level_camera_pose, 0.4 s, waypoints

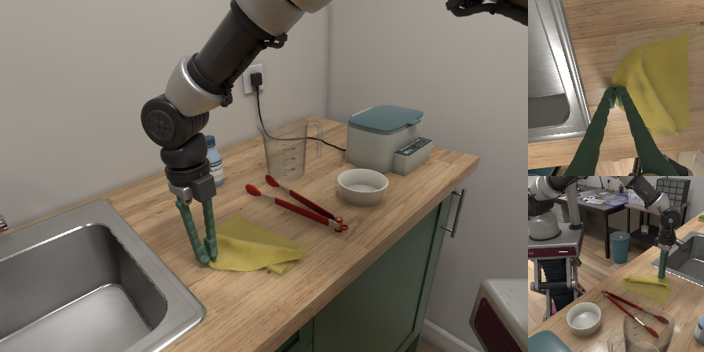R -133 399 465, 1 100 2, 69 -3 72, 0. Camera 422, -3 47 88, 100 7 0
R467600366501600502569497572000

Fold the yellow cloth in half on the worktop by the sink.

R465598364501600502569498572028
